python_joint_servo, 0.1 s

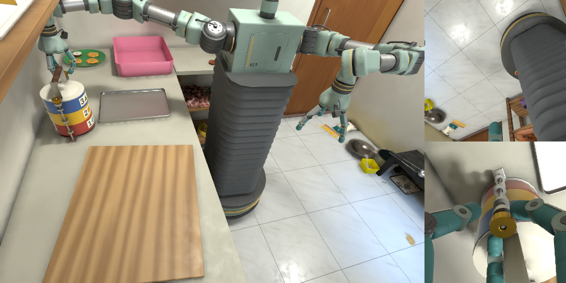R joints 62 117 -80 50 -104 104 36, 8 -824 211, 0 0 -100, 70 71 0, 35, tips 0 -25 146, 23 12 146, -23 13 146. L joints 102 32 -89 112 -116 114 -48, 438 114 237, 0 0 -100, 0 -100 0, 142, tips 0 82 147, 71 -41 147, -71 -41 147. Torso joints 362. Base. Camera 987 -434 732, -70 20 -69, 18 98 10
right.servo_j([1.090, 2.046, -1.391, 0.881, -1.816, 1.823, 0.622])
right.gripper.move(0.035)
right.move_thumb(0.000, -0.025, 0.146)
right.move_index(0.023, 0.012, 0.146)
right.move_middle(-0.023, 0.013, 0.146)
left.servo_j([1.774, 0.556, -1.546, 1.947, -2.021, 1.995, -0.831])
left.gripper.move(0.142)
left.move_thumb(0.000, 0.082, 0.147)
left.move_index(0.071, -0.041, 0.147)
left.move_middle(-0.071, -0.041, 0.147)
torso.move(0.362)
base.move(0.000, 0.000, 0.000)

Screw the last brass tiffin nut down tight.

right.servo_j([1.092, 2.048, -1.391, 0.888, -1.816, 1.822, 0.630])
right.gripper.move(0.037)
right.move_thumb(0.000, -0.026, 0.146)
right.move_index(0.023, 0.013, 0.146)
